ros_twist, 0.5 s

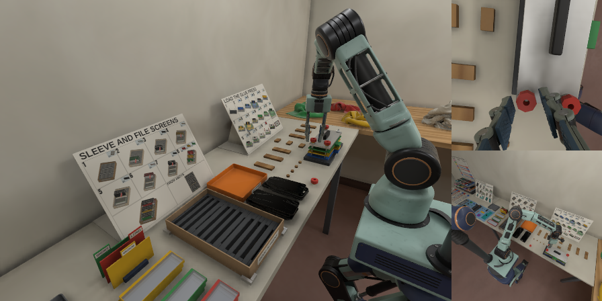R 361 -327 935, 0 0 -100, -93 -37 0, 38. Base. Camera 81 680 1360, 55 -71 -44, -80 -59 -5

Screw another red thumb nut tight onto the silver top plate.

twist: {linear: {x: 0.000, y: 0.000, z: 0.000}, angular: {x: -0.01, y: 0.00, z: 2.13}}
gripper: {position: 0.038}
cmd_vel: {linear: {x: 0.000, y: 0.000}, angular: {z: 0.000}}
